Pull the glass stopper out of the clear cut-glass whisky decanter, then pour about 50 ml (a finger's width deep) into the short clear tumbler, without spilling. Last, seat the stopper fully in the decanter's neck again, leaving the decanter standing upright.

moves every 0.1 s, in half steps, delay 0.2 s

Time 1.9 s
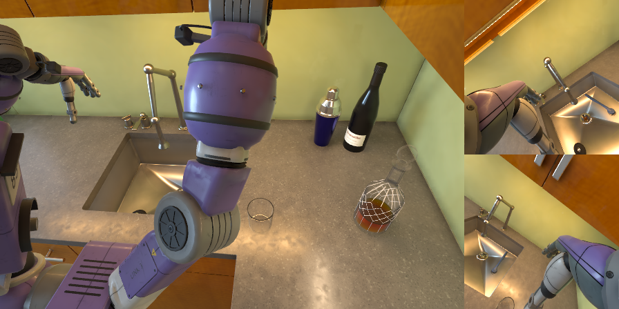C545 R502576369500600500512500599096t515488623i521606624m504606625r487607622e484584302 L397597401500600500489500401096t515512623i521394624m504394625r487393622e336595369

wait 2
R500502500 L500502500
Re511496489 Le494496504
Re515494485 Le491492505
Re519492482 Le491490507
R502504501e520492483 L499504502e491490507
R501502503e522488479 Le489486506
Re522486479 Le486484507
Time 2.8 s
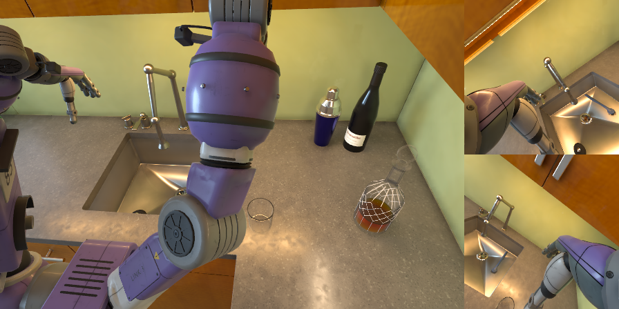C545 R502576369500600500512500599096t515488623i521606624m504606625r487607622e486583300 L397597401500600500489500401096t515512623i521394624m504394625r487393622e335594370

Re523486477 L500502500e486482507
Re523486477 Le487482505
Re522484479 Le486480503
Re520482478 Le486480503
Re519482480 Le487480501
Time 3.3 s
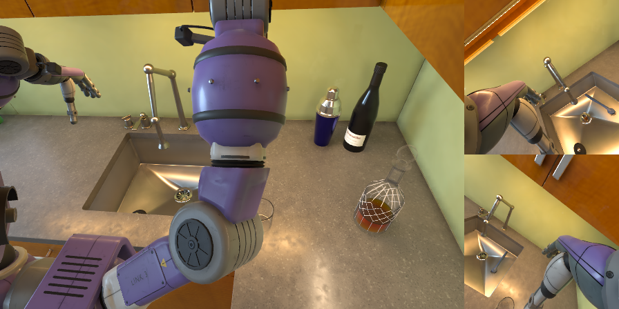C545 R502576369500600500512500599096t515488623i521606624m504606625r487607622e492579294 L397598401500600500489500401096t515512623i521394624m504394625r487393622e331590371

R500502500e517480479 Le487478499
Re517480481 Le488478497
Re515478480 Le487476495
Re512476481 Le489476491
R500500500e510476482 Le489476489
